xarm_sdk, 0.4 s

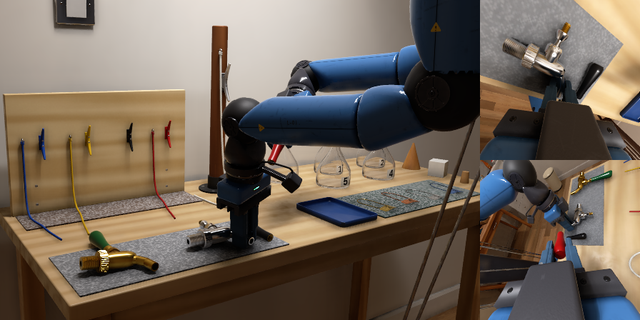R 449 127 169, -47 71 -53, 87 29 -40, 23. L 379 260 18, 16 -15 -98, 29 -94 19, 16. Camera -335 782 357, 80 -57 -22, -57 -82 3
right.set_servo_cartesian([448.6, 127.3, 169.2, -143.0, -48.7, 78.8])
right.set_gripper_position(210)
left.set_servo_cartesian([378.7, 259.7, 17.5, 169.1, -6.0, 18.5])
left.set_gripper_position(146)

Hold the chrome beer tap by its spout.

right.set_servo_cartesian([448.6, 127.2, 169.3, -143.0, -48.7, 78.8])
right.set_gripper_position(11)
left.set_servo_cartesian([358.6, 271.0, 21.4, 162.5, -10.0, 4.8])
left.set_gripper_position(3)
